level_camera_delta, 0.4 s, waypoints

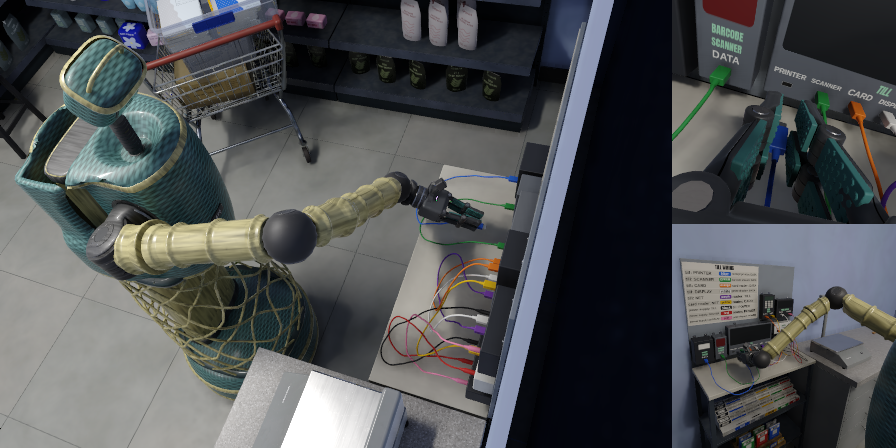R 162 1411 897, 88 32 -34, -36 0 -93, 15. Base. Camera 1503, -13 83 54, 99 15 0

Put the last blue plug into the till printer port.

R549496481500500500485 B500500500
